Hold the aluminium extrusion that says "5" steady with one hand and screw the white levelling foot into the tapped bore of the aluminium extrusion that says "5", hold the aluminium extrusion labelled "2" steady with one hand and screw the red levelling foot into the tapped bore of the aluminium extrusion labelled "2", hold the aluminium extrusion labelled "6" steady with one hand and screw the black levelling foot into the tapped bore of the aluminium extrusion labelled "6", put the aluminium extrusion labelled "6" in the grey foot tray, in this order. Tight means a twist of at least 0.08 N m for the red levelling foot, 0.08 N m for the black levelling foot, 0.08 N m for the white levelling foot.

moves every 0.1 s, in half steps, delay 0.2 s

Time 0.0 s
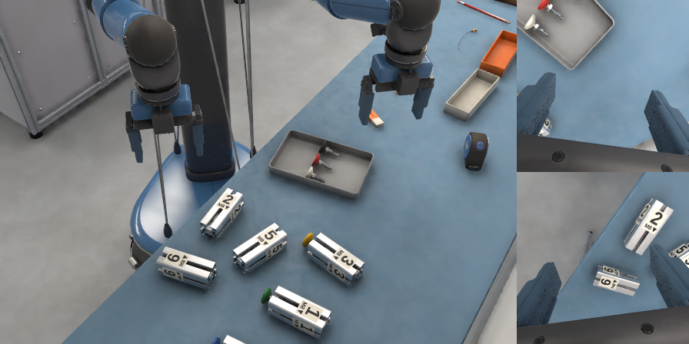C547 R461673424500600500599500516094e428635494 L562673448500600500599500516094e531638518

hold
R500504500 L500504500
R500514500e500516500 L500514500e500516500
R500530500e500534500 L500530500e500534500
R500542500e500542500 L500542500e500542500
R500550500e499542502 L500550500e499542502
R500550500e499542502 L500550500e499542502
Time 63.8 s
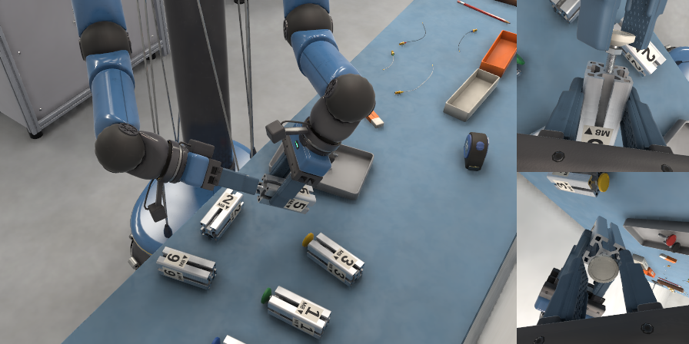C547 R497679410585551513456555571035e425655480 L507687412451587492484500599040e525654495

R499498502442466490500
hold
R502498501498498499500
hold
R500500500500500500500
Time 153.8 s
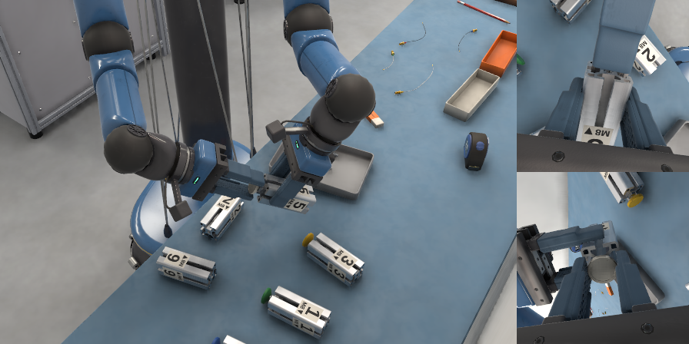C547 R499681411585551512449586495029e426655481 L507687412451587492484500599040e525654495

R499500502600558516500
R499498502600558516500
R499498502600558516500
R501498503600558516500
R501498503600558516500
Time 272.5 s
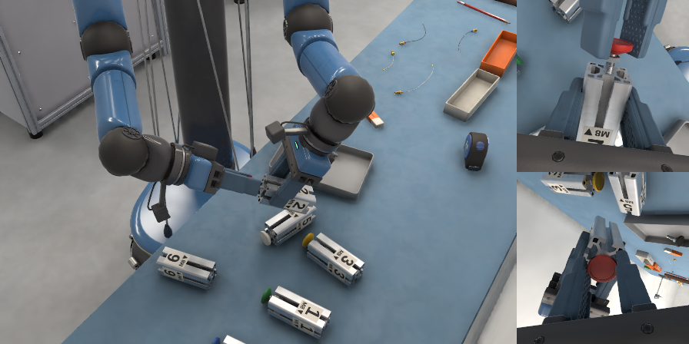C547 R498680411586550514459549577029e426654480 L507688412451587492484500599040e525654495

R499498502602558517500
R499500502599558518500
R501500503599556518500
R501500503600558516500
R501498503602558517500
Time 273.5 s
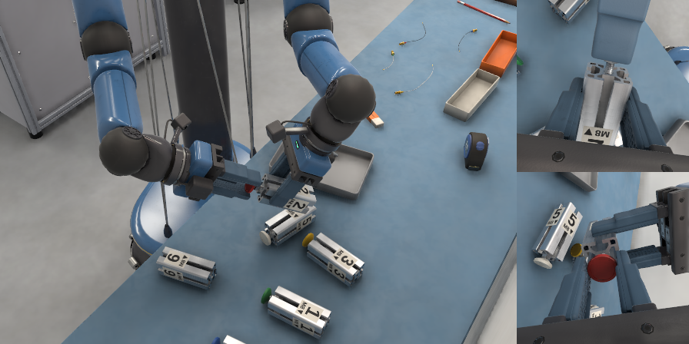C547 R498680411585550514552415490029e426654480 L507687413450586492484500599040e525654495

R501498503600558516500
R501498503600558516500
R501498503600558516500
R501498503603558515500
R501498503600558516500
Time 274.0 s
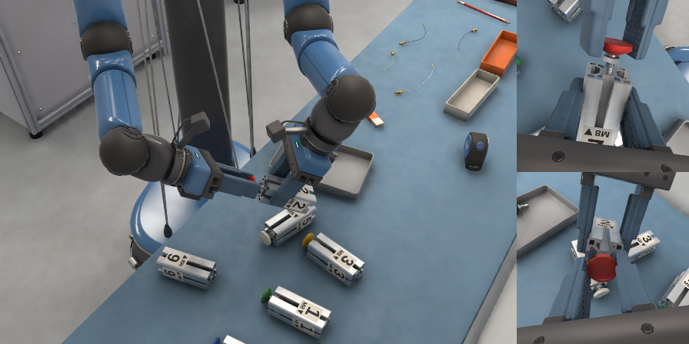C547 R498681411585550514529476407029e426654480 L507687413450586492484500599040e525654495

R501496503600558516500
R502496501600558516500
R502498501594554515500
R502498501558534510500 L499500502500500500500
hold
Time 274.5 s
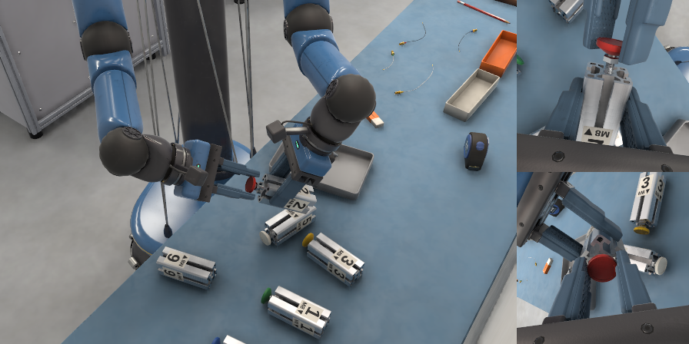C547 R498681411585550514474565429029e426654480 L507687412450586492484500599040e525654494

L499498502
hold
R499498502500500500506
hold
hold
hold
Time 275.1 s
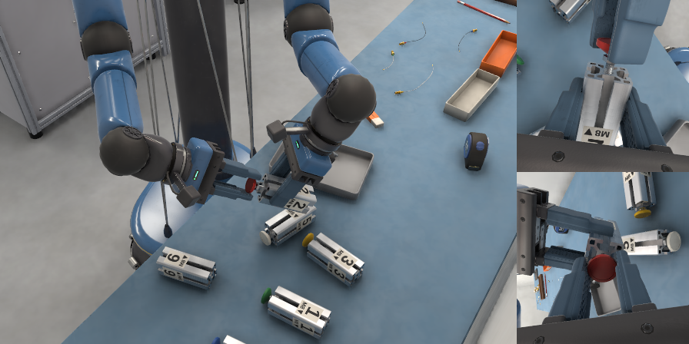C547 R498680411585550514461579453029e426654480 L507687413450586492484500599040e525654495

R500500500492496498500
R500500500457476491500
R499500502422452486500
R499500502405442484500
R500498500400442484500
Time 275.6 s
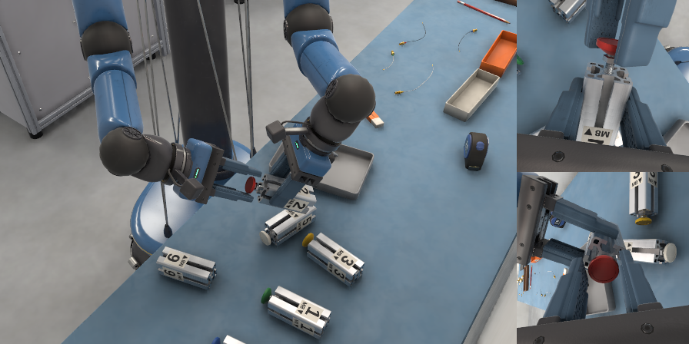C547 R498680411586550514472567431035e426654480 L507687412450586492484500599040e525654495

R500500500400442484500
R499500502400442484500
R499500502399440481500
R500500500401440482500
R500498500400442484500
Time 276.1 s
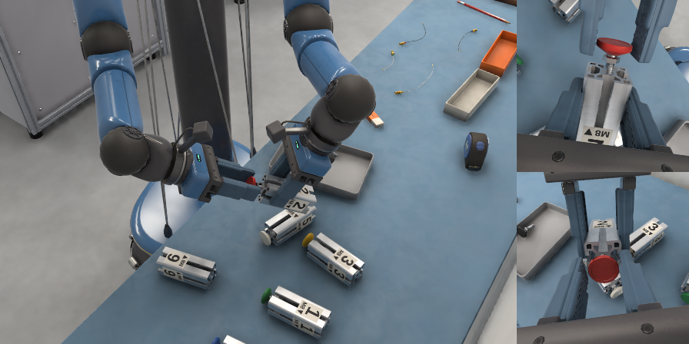C547 R498681411585551514527481406035e426654480 L507687412450586492484500599040e525654495

R499498502400442484500
R499500502400440484500
R500500500400440484500
R500500500400442484500
R500498500401442482500
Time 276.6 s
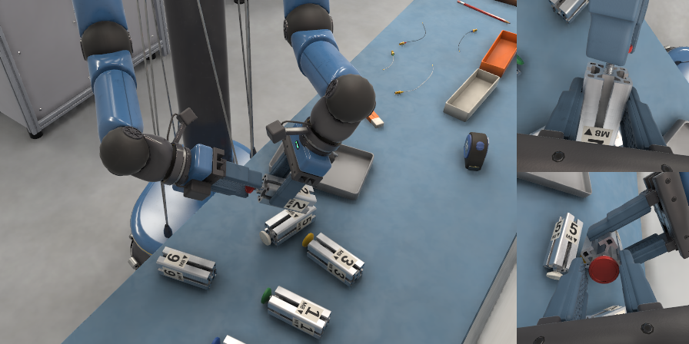C547 R498681411585551514553419476035e426654480 L507687412450586492484500599040e525654495

R501498503401440482500
R500500500400440484500
R500500500400442484500
R500498500400442484500
R499498502400442484500
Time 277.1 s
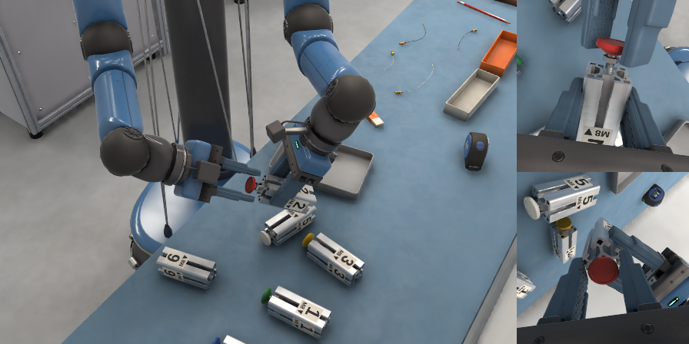C547 R498681411585551514523439576035e426654480 L507687412450586492484500599040e525654495

R499500502399440481500
R499500502399440481500
R500498500400442484500
R500498500400442484500
R502500501400442484500
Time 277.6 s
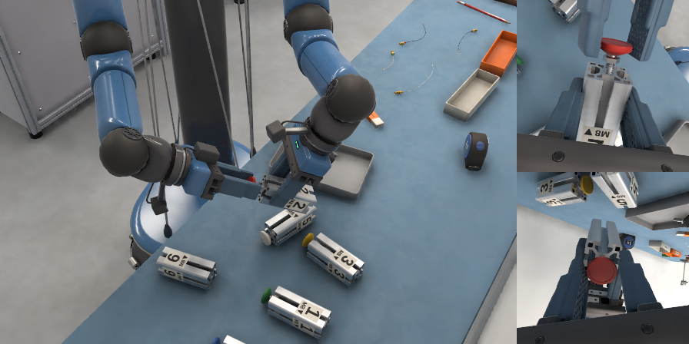C547 R498681411585550514464538585035e426654480 L507687412450586492484500599040e525654495

R499500502400442484500
R499500502407444483500
R500498500442466490500
hold
hold
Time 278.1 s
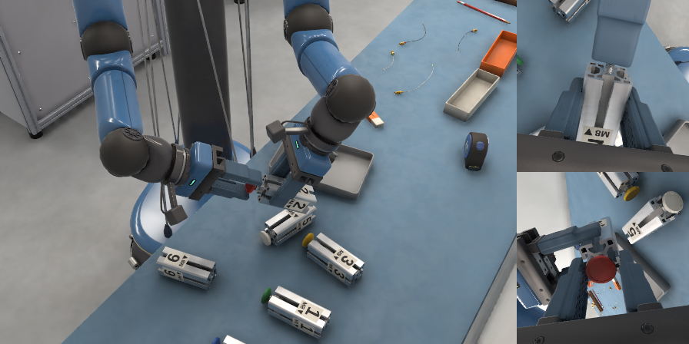C547 R498681411585550514450586499035e426654480 L507687413450586492484500599040e525654495

R499500502500500500500
hold
R500498500500500500492
R500498500
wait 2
R499500502506504501500
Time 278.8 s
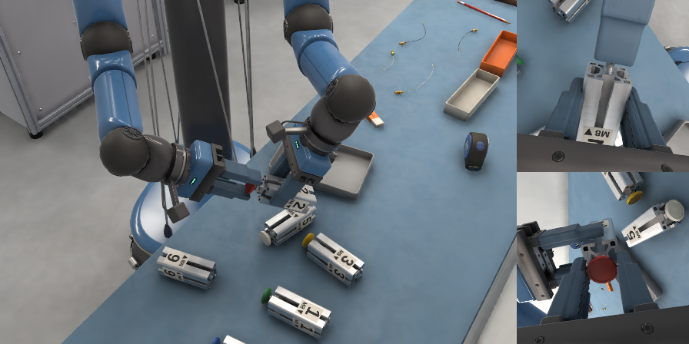C547 R498681411585550514450586495029e426654480 L507687413450586492484500599040e525654495

R499500502542524506500
R499500502581548513500
R500500500597558517500
R500500500600558516500
R499500502600558516500
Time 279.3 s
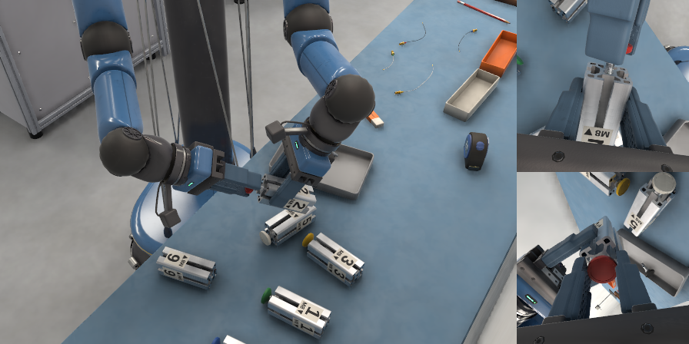C547 R498681411586550514449576541029e426654480 L507687413451587492484500599040e525654495

R499500502600558516500
R499500502600558516500
R500500500601558519500
R500500500601558519500
R501500503600560516500
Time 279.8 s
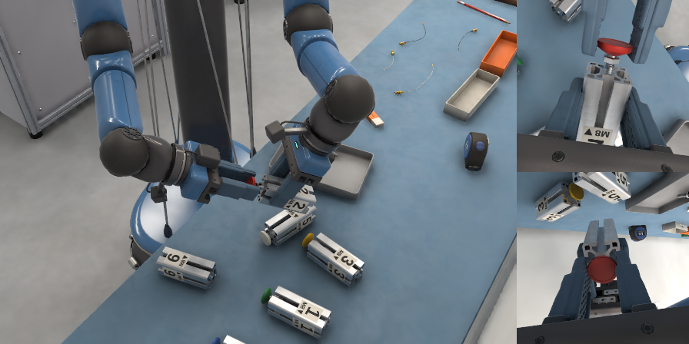C547 R498681411586550514482505598029e426655480 L507688413451587492484500599040e525654495

R501500503600560516500
R499500502600558516500
R499500502600558516500
R499500502599558518500
R500500500599558518500
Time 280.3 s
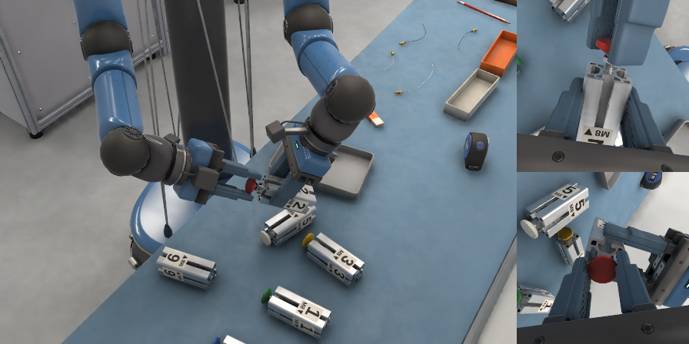C547 R498681411586550514536424554029e426654480 L507687413450587492484500599040e525654495

R502500501600558516500
R501500503600558516500
R499498502602558517500
R499498502602558517500
R499500502599558518500
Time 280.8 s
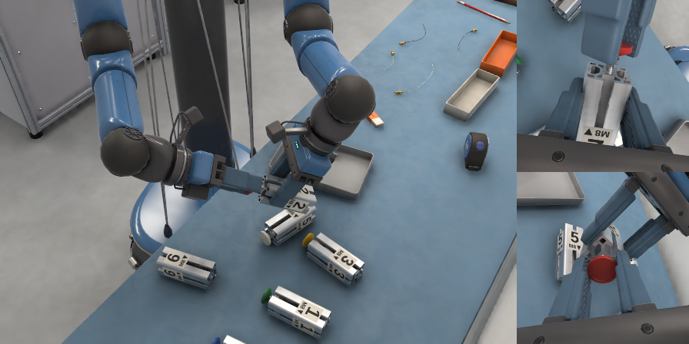C547 R498681411585550514550430449029e426654480 L507687413451587492484500599040e525654495

R501500503599558518500
R501500503600560516500
R501500503600560516500 L500498500
R499498502600558516500
R500498500600558516500
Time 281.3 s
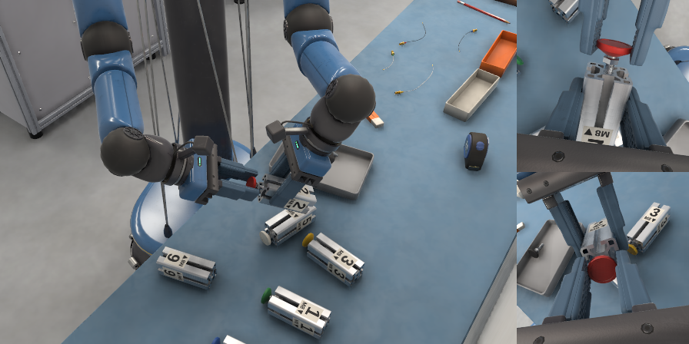C547 R498681411585550514507515401029e426654480 L507687413450587492484500599040e525654495

R502498501594554515500
R502498501558534510500
hold
R499500502
R499500502
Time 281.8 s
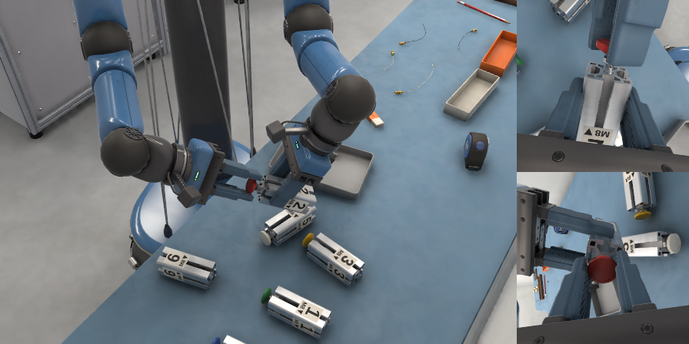C547 R498681411585550514461579453029e426654480 L507687412450586492484500599040e525654495

R499500502500500500506
hold
hold
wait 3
R500498500494496499500
R500498500458474494500
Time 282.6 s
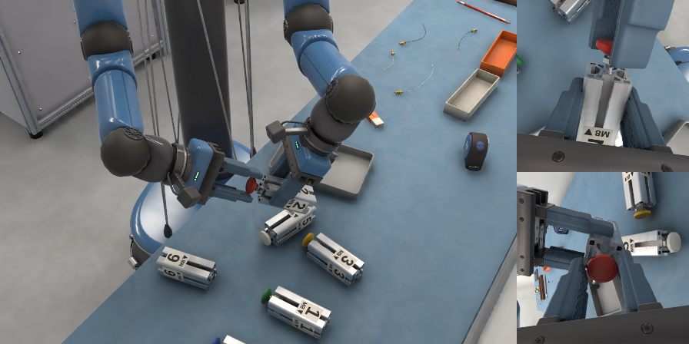C547 R498681411585550514461579453035e426654480 L507687412450586492484500599040e525654495

R500498500419452487500
R499500502403444483500
R499500502400442484500
R500498500400440484500
R500498500400440484500
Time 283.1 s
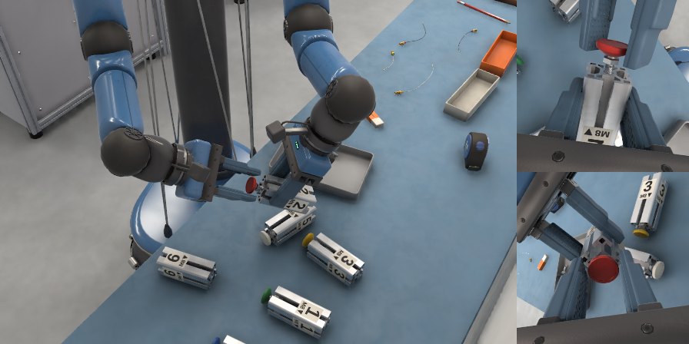C547 R498681411585550514488546412035e426654480 L507687412450586492484500599040e525654495

R499500502400442484500
R499500502400442484500
R502498501400440484500
R500498500400440484500
R500500500400442484500
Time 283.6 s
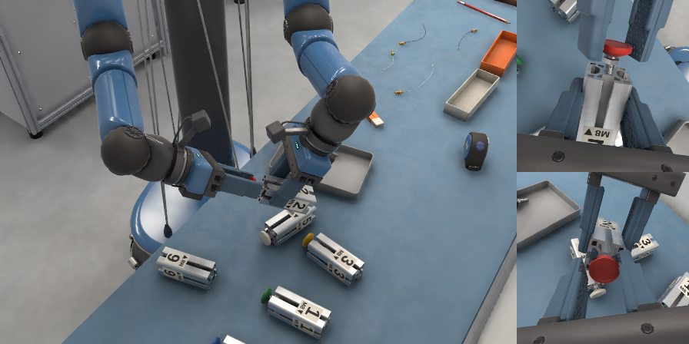C547 R498681411585551514536462415035e426655480 L507687412450586492484500599040e525654495

R500500500400442484500
R499498502400440484500
R499498502400440484500
R500500500400442484500
R500500500400442484500
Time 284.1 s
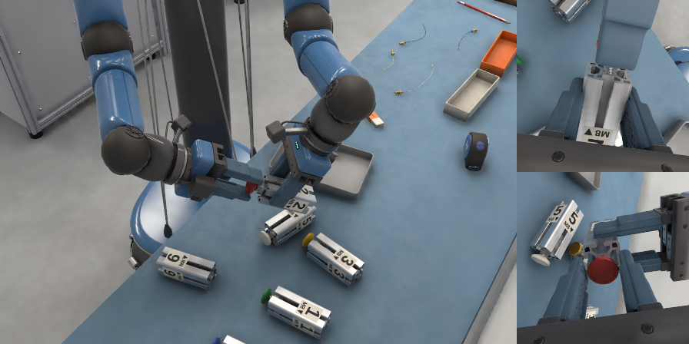C547 R498681411585551513548415520035e426655480 L507687412450586492484500599040e525654495

R500498500400442484500
R500498500400440484500
R499500502400440484500
R499498502400442484500
R499498502400442484500
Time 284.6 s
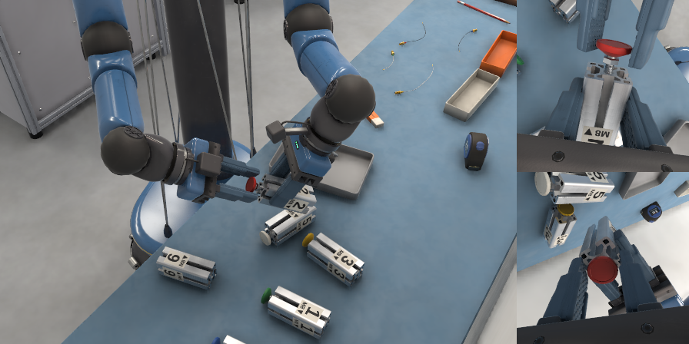C547 R498681411585550513507464593035e426655480 L507687412450586492484500599040e525654495

R502498501400440484500
R502500501400440484500
R500500500400442484500
R499500502400442484500
R499498502406446485500
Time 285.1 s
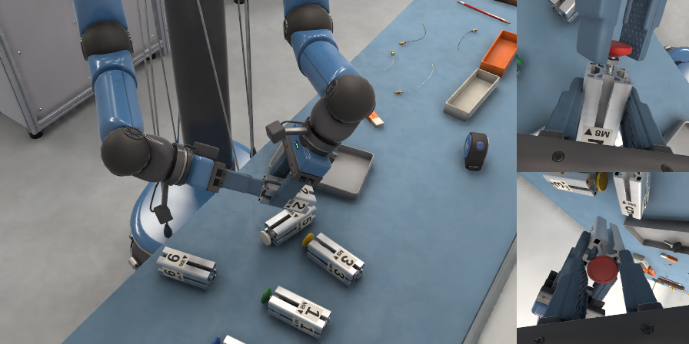C547 R499681411585550514453562563035e426654480 L507687412450586492484500599040e525654495

R499498502442466490500
hold
R500498500498498499500
hold
R500500500500500500492
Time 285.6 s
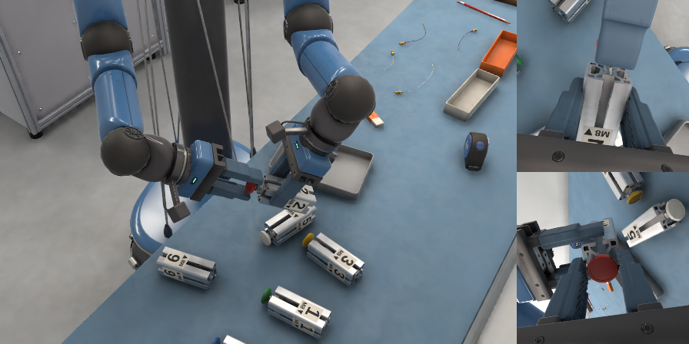C547 R498681411585550514450586495035e426654480 L507687412450586492484500599040e525654495

hold
hold
hold
hold
hold
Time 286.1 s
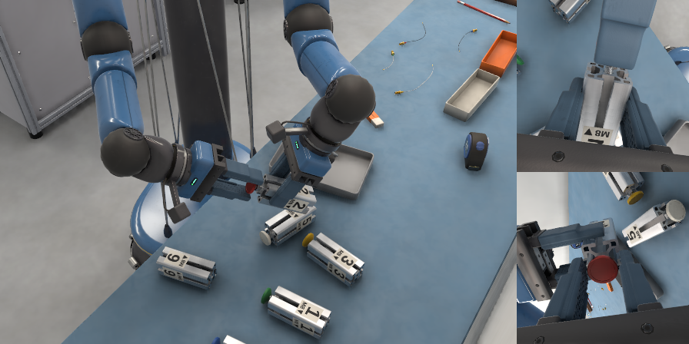C547 R498681411585550514450587495031e426654480 L507687412450586492484500599040e525654495

R499498502506504501500
R499498502542526506500
R500498500581548513500
R500498500597556517500
R500500500600558516500
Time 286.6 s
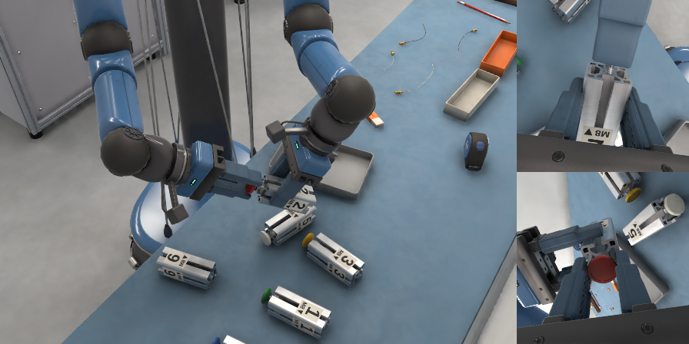C547 R498681411586550514449585511029e426655480 L507687412450586492484500599040e525654495

R501500503600558516500
R499500502600558516500
R499498502600558516500
R499498502602560517500
R499498502602558517500
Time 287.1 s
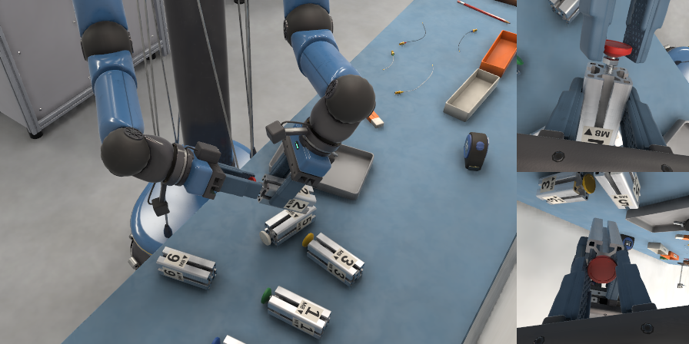C547 R499681411586550514467533588029e426654480 L507687412450586492484500599040e525654495

R501500503600558516500
R499500502600558516500
R499500502600558516500
R499498502602558517500
R501498503600558516500
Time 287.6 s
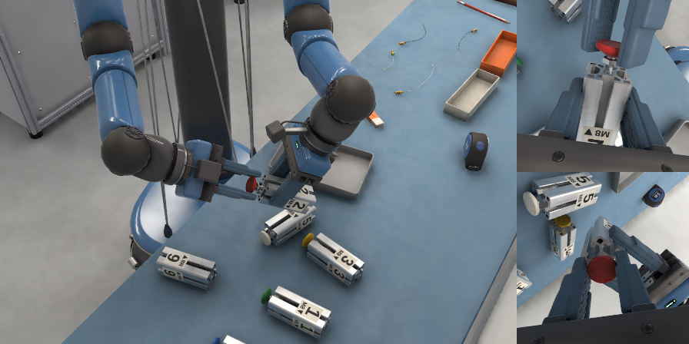C547 R499681411586550513527435571029e426655480 L507687413450586492484500599040e525654495

R501498503600558516500
R501500503600558516500
R499498502600558516500
R499498502600558516500
R501498503600558516500
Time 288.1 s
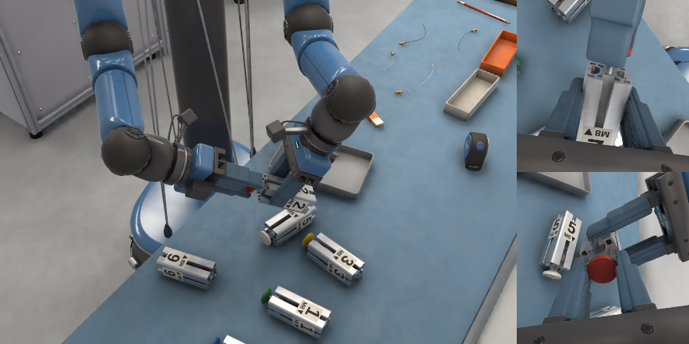C547 R499681411585550513552417480029e426654480 L507687413450586492484500599040e525654495

R501498503602558517500
R501498503600558516500
R501498503600558516500
R501498503600558516500
R499498502600558516500
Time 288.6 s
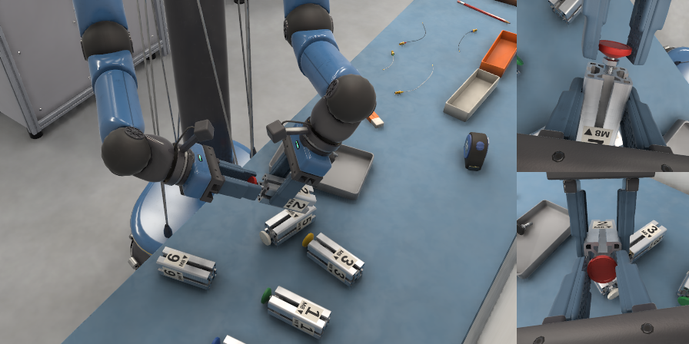C547 R499681411585550514518496402029e426654480 L507687413450586492484500599040e525654495

R499498502600558516500
R500498500594554515500
R502498501558534510500
R501498503520512504500
hold
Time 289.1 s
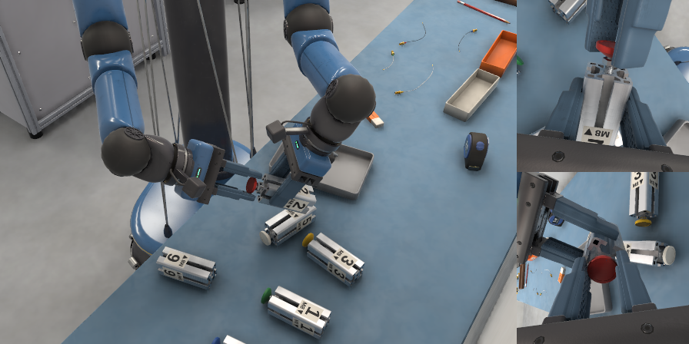C547 R499681411585550514469570436029e426654480 L507687413450586492484500599040e525654495

hold
R500498500498500499506
hold
hold
hold
hold
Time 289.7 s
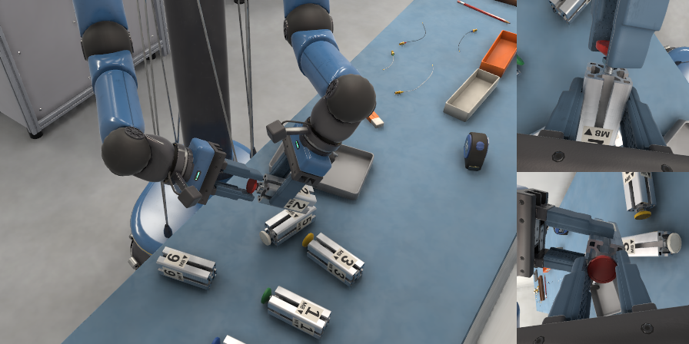C547 R499681411585550514461579452029e426654480 L507687412450586492484500599040e525654495

R499500502
R499500502494496499500
R499500502458474494500
R500498500419452487500
R500498500403442483500
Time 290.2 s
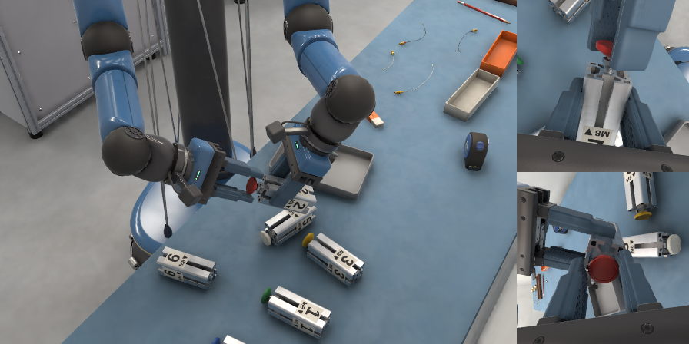C547 R499681411585550514464576446035e426654480 L507687412450586492484500599040e525654495

R500500500400442484500
R499500502400442484500
R499500502400440484500
R500498500400440484500
R500498500400442484500
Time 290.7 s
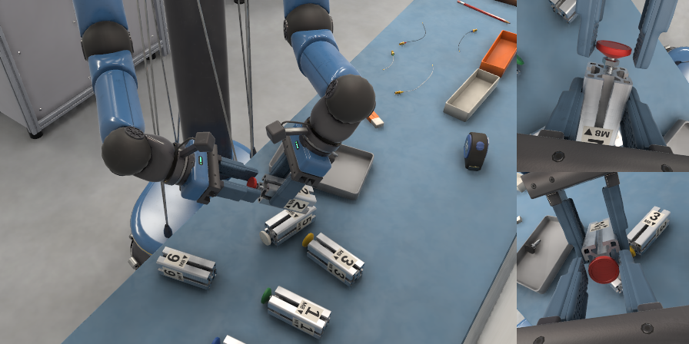C547 R499681411585551514511509401035e426654480 L507687412450586492484500599040e525654495

R500500500400442484500
R499500502400442484500
R499498502400440484500
R500500500400440484500
R498500499400442484500
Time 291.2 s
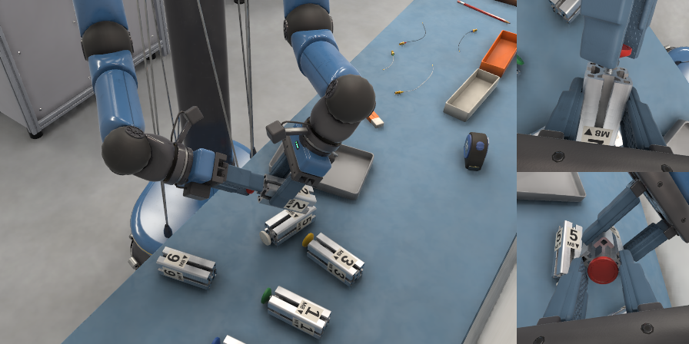C547 R499681411585551513552422465035e426655480 L507687412450586492484500599040e525654495

R500498500400442484500
R500498500400442484500
R500498500400440484500
R499500502400442484500
R500498500400442484500
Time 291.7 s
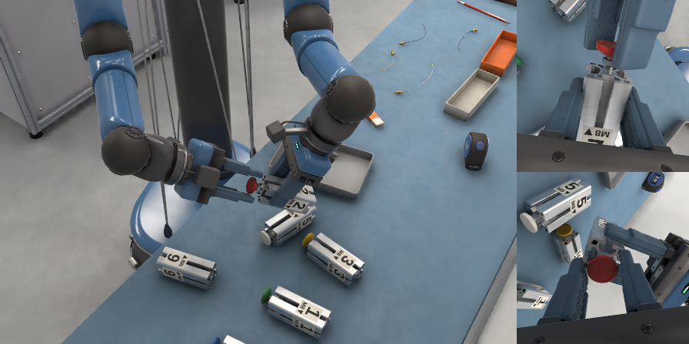C547 R499681411585550513534428560035e426655480 L507687412450586492484500599040e525654495

R500498500400442484500
R500498500400442484500
R499500502400442484500
R499500502400442484500
R499500502400442484500
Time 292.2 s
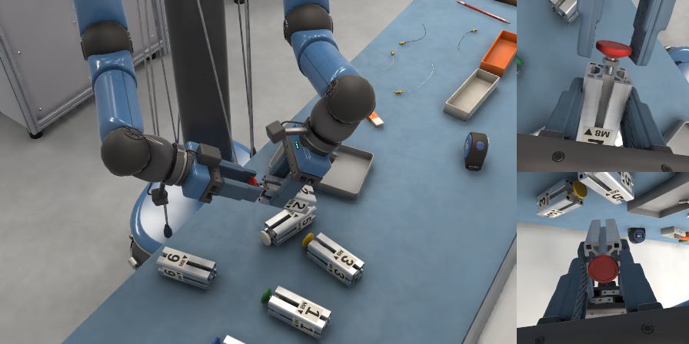C547 R499681411586550513474520594035e426654480 L507687412450586492484500599040e525654495

R500498500400440484500
R500498500400440484500
R500498500406446485500
R499500502442468490500
R499500502480490496500
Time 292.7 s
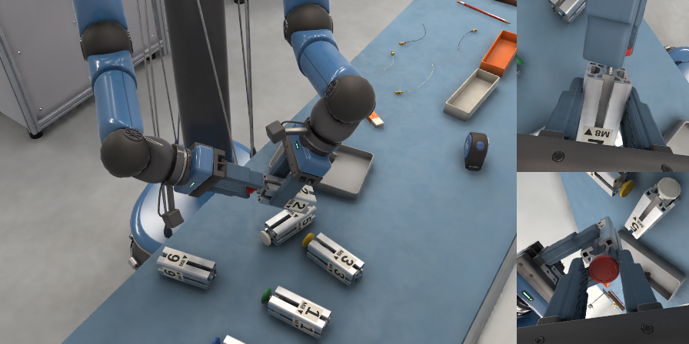C547 R499681411586550514448585514035e426654479 L507687412450586492484500599040e525654495

hold
hold
R500498500502500501491
hold
hold
hold
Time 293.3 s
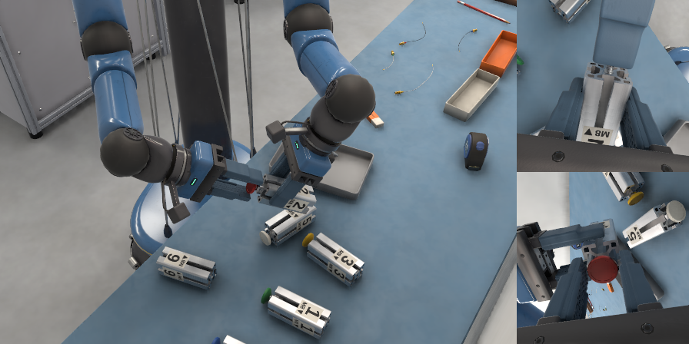C547 R498681411586550514450587495035e426654480 L507687412450586492484500599040e525654495

hold
hold
R499500502506504501500
R501500503542524506500
R502500501581546513500
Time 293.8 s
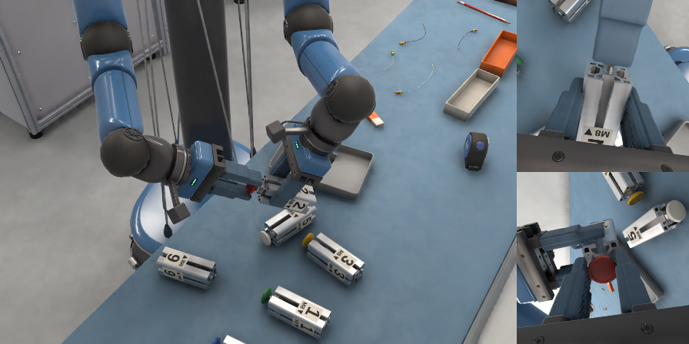C547 R498681411586550514450587496029e426654480 L507687412450586492484500599040e525654495

R500498500595556516500
R500498500599558518500
R501498503600560516500
R501498503600558516500
R502498501600558516500
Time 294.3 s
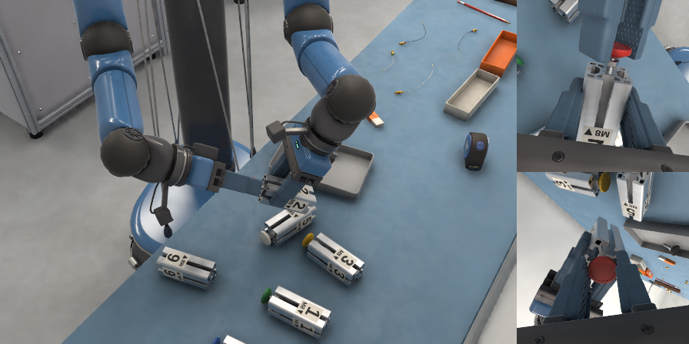C547 R498681411585550514455557569029e426654480 L507687412450586492484500599040e525654494

R500498500600558516500
R500500500600558516500
R500500500600558516500
R502498501600560516500
R502498501599560518500
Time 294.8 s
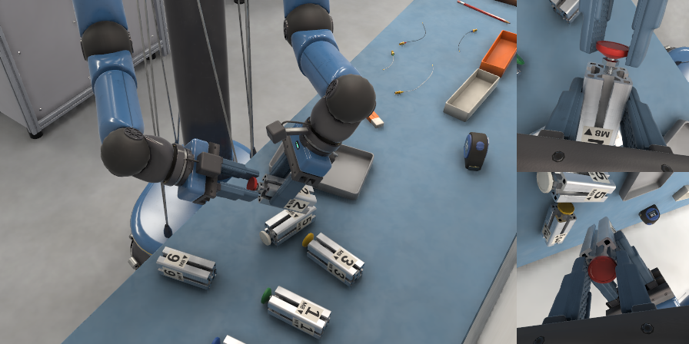C547 R499681411585550514510458590029e426654480 L507687412450586492484500599040e525654494

R500498500600558516500
R500500500600558516500
R500500500600560516500
R500498500600560516500
R500498500600558516500
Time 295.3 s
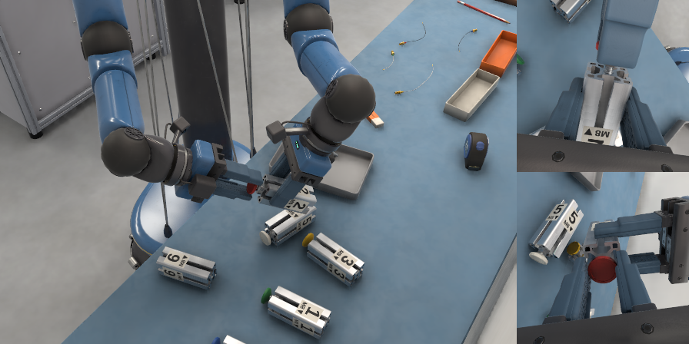C547 R499681411585551514551414502029e426654479 L507687412450586492483500599040e525654495

R500498500600558516500
R500500500599558518500
R500500500599560518500
R502500501600560516500
R502500501600560516500
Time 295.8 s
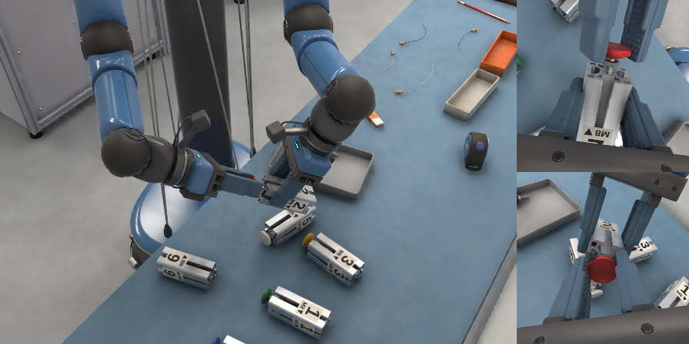C547 R499681411585551515534468412029e426654479 L507687412450586492483500599040e525654495

R500498500600558516500
R500498500600558516500
R500500500600560516500
R501500503593556517500
R501498503556534509500
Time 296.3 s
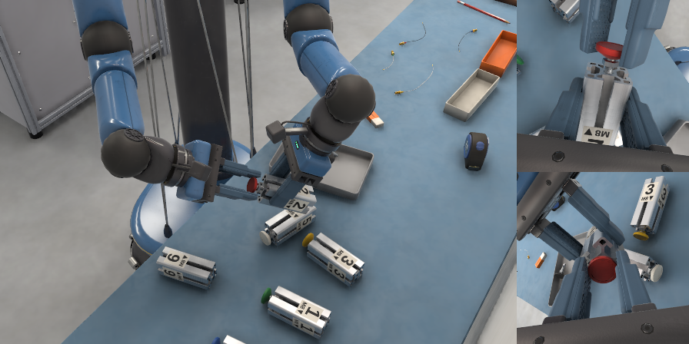C547 R499681411585550515479558422029e426654479 L507687412450586492484500599040e525654495

R502498501519512503500
hold
hold
R499500502500500500506
hold
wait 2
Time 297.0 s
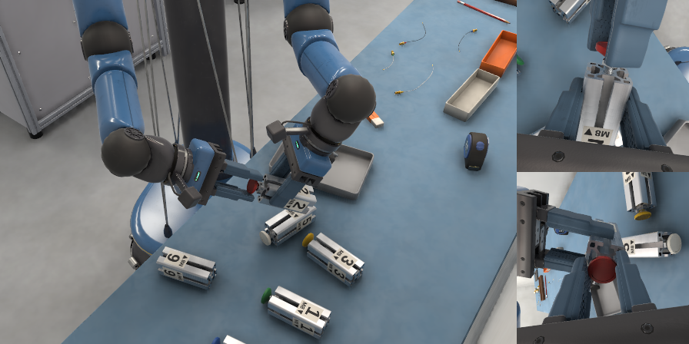C547 R499681411585550514461579453029e426654480 L507687412450586492484500599040e525654495

hold
hold
R500498500494496499500
R500498500458474494500
R500500500419452487500
